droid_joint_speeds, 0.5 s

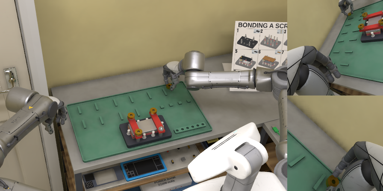R joints 83 52 -89 91 59 -50 62, 792 -168 892, 2 0 -100, 98 18 2, 9, tips 16 33 134, 17 69 135, 7 47 72, -11 44 64. L joints 104 90 -102 116 110 -40 -6, 608 336 998, 0 0 -100, -71 71 0, 36, tips 14 -25 135, 26 -77 135, 7 -77 135, -11 -43 71. Torso joints 627. Base. Camera -352 408 2049, 67 -27 -69, -33 -94 5

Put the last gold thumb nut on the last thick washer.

[0.16, 0.20, 0.05, 0.31, 0.44, 0.16, -0.69, 1.00, -0.002, -0.020, 0.008, -0.003, 0.019, 0.009, 0.000, 0.002, -0.006, 0.000, 0.005, -0.004, 0.00, 0.00, 0.00, 0.00, 0.00, 0.00, 0.00, 0.66, 0.000, 0.000, 0.000, 0.000, 0.000, 0.000, 0.000, 0.000, 0.000, 0.000, 0.000, 0.000, 0.002, 0.000, 0.000, 0.000]
